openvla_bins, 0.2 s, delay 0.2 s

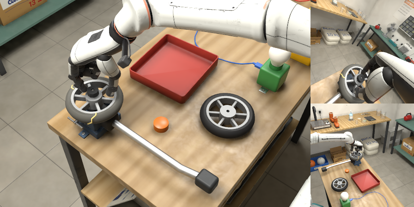R -154 -39 999, 2 65 76, -97 -16 16, 30, tips 21 33 176, 21 106 179, 9 62 105, -14 57 94, -30 56 84. Camera 878, -1 -65 -76

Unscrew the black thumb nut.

125 127 129 128 128 128 48 128 128 128 128 127 128 128 128 128 128 128 128 128 128 128
